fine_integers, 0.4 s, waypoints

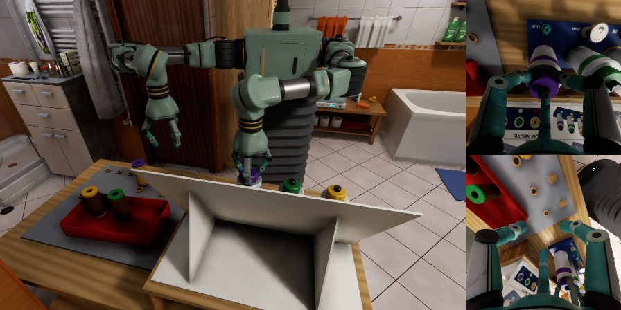R 384 -400 249, 0 0 -100, -26 96 0, 61, tips 0 -39 147, 34 19 146, -33 19 146. L 500 -147 200, 0 0 -100, -30 96 0, 38, tips 0 26 143, 20 -13 144, -28 -11 145. Base. Camera 1042 -192 626, -83 0 -55, 1 100 -2
38385,-39967,24874,4160,-31116,-41,6114,0,-3876,14658,3378,1941,14633,-3286,1905,14613,50035,-14670,20030,4692,-31034,-48,3757,0,2552,14348,2035,-1324,14415,-2844,-1119,14532,0,0,0

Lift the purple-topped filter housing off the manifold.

38421,-39840,24904,4156,-31120,-42,6138,0,-3933,14647,3405,1948,14634,-3264,1871,14616,49999,-14593,29411,4168,-31106,-82,2272,0,-198,12796,-1362,580,11915,1459,777,11432,-1,-7,-1
